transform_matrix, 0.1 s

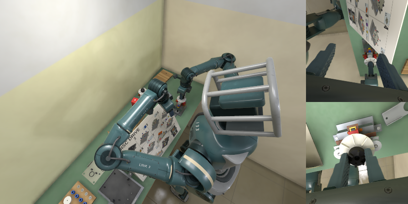R 346 -209 161, 0 0 -100, 13 -99 0, 27. L 298 45 333, -7 -28 -96, 97 -25 0, 72. Base. Camera 66 405 958, 40 -44 -80, -75 -66 -1
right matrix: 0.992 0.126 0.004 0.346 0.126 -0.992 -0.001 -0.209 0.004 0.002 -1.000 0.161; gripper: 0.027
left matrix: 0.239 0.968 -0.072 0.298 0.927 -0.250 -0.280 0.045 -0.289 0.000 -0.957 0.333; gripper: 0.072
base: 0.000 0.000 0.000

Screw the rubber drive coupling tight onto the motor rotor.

right matrix: 0.947 -0.322 -0.001 0.346 -0.322 -0.947 0.000 -0.209 -0.001 0.000 -1.000 0.157; gripper: 0.000
left matrix: 0.239 0.968 -0.073 0.299 0.927 -0.249 -0.280 0.045 -0.290 0.000 -0.957 0.333
